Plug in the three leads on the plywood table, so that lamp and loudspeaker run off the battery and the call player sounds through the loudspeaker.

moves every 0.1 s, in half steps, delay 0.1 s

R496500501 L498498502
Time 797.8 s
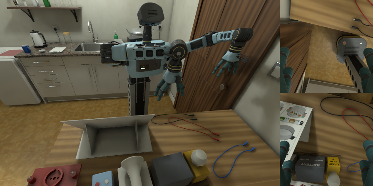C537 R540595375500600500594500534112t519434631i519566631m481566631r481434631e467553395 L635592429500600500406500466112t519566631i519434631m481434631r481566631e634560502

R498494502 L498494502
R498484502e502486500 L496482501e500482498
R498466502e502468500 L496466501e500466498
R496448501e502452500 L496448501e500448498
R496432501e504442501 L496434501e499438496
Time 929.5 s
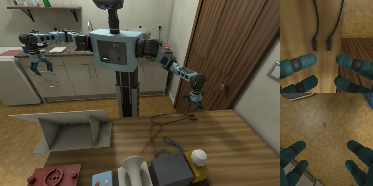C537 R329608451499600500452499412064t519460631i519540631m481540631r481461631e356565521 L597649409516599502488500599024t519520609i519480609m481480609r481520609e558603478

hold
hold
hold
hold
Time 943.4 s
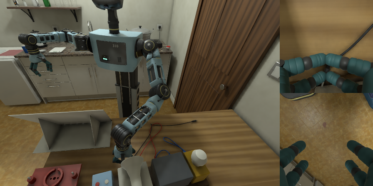C537 R329609450499600500452500412064t519460631i519540631m481540631r481461631e356565521 L485665326499600501600501507000t519505610i519494610m481493620r481507620e530603387

L507494505467526502500m500497505r500503505
L510498501466528502500m500496505r500503505
L512504500466528502500m500496504r500504504
L512506500470524500500m500495504r500505504
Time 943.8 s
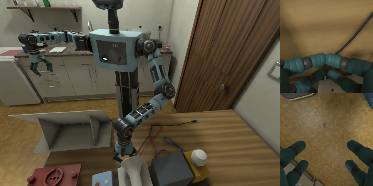C537 R329609450499600500452500412064t519460631i519540631m481540631r481461631e356565521 L485664326498599484600501494000t519505610i519494610m481490625r481510625e538605390

L510506499476520501500m500495504r500506504
L506504501484514500500m500495504r500506504
Lm500495503
Lm500497502r500503502
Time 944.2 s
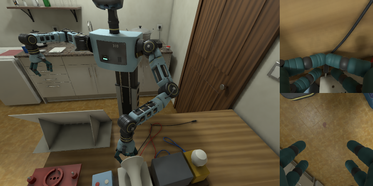C537 R329609450499600500452500412064t519460631i519540631m481540631r481461631e356565521 L487665325495596472599500483000t519505610i519494610m481484630r481516630e544606394

L502500500
hold
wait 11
L502506498500500502500
L501516496
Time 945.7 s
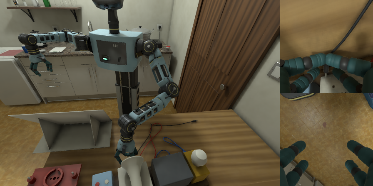C537 R329609450499600500452500412064t519460631i519540631m481540631r481461631e356565521 L487665325495596471598500482000t519505610i519494610m481482631r481518631e544606394

L501526492
L499532490
L499528492
L501520494
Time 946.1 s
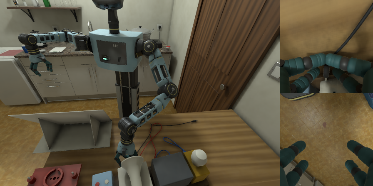C537 R329609450499600500452500412064t519460631i519540631m481540631r481461631e356565521 L487669324494596472598500482000t519505610i519494610m481482631r481518631e543606394

hold
L502506500
L502502500
hold
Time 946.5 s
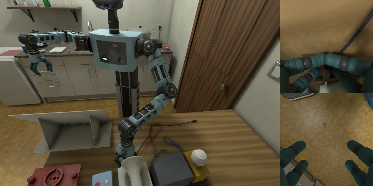C537 R329609450499600500452500412064t519460631i519540631m481540631r481461631e356565521 L486671323494596471598500482000t519505610i519494610m481482631r481518631e541607394

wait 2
Lm500510500r500496500
Lr500491501
Lm500510500
L502500502500502500500m500509500
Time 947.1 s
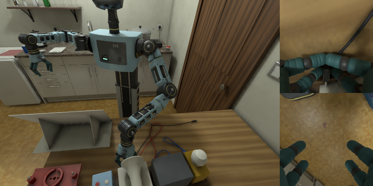C537 R329609450499600500452500412064t519460631i519540631m481540631r481461631e356565521 L486671323495596471598500482000t519505610i519494610m481489631r481514632e541607394

L502502502m500509499
Lm500511497
Lm500512496
Lm500511494
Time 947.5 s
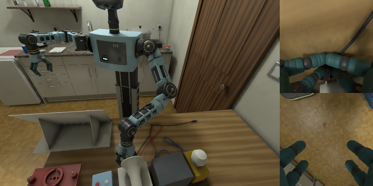C537 R329609451499600500452500412064t519460631i519540631m481540631r481461631e356565521 L486671323495595471598500482000t519505610i519494610m481492633r481514633e541607394

Lm500508495
Lm500505496
Lm500503497
Lm500503497
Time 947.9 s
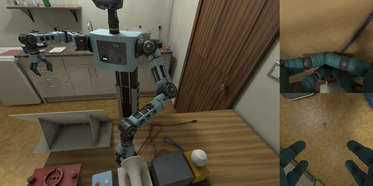C537 R329609451499600500452500412064t519460631i519540631m481540631r481461631e356565521 L486671323495595471598500482000t519505610i519494610m481492631r481514633e542607394

Lm500504497
hold
Lm500506498
Lm500506499
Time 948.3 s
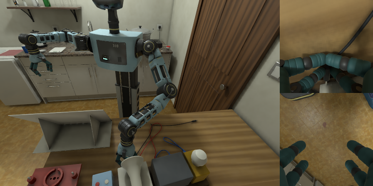C537 R329609451499600500452500412064t519460631i519540631m481540631r481461631e356565521 L487671323495595471598500482000t519505610i519494610m481491630r481514633e542607394

L502502502m500507500
L501498504
L499490508504494501500m500508500
L498484512508486501500m500507499
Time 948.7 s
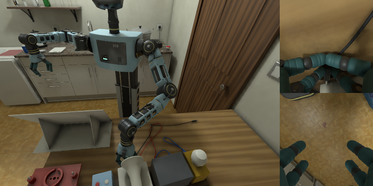C537 R329609450499600500452500412064t519460631i519540631m481540631r481461631e356565521 L486671323495596471598500482000t519505610i519494610m481492632r481514634e542607394

L494476513512476502500m500507498
L492474513518468502500m500504496
L490472511522460501500m500499498
L489472509524456501500m500495499
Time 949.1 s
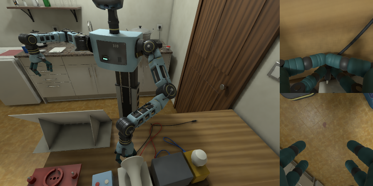C537 R329609450499600500452500412064t519460631i519540631m481540631r481461631e356565521 L485667325497597477600502494000t519505610i519494610m481493632r481515634e540607393

L489472505526454501500m500495498
L492474503524456501500
L494476501522460501500m500503499
L496480503518470500500
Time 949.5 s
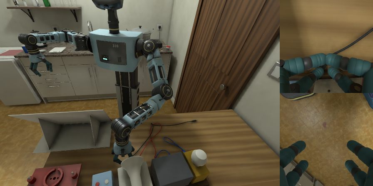C537 R329609450499600500452500412064t519460631i519540631m481540631r481461631e356565521 L484664326500599490598502518000t519505610i519494610m481488630r481510632e534606390

L498486502512480502500m500504501
L500492502506488501500
hold
hold
